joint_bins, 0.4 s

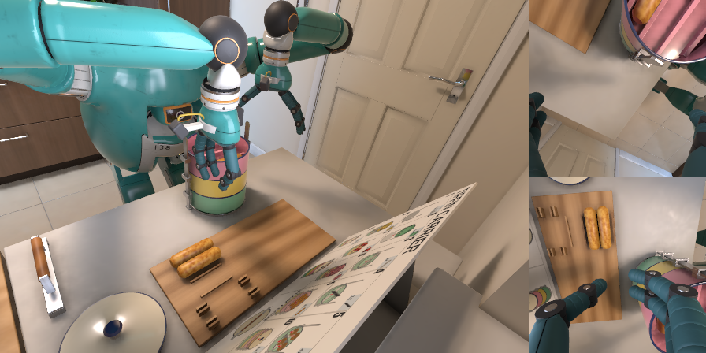R joints 138 57 -88 96 -65 90 67, 498 -86 968, -3 0 -100, -100 -1 3, 26, tips 0 -22 145, 12 21 147, -12 21 147. L joints 132 74 -69 126 -63 95 -67, 379 143 985, 1 -1 -100, -87 -49 0, 126, tips 0 91 135, 12 -90 136, -12 -91 136. Torso joints 356. Camera 862 -325 1283, -58 58 -57, 64 76 12

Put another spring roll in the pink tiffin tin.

96 118 121 70 129 139 70 53 128 128 128 128 128 128 128 128 128 128 128 128 128 128 128 128 255 128 128 128 128 128 128 128 128 128 128
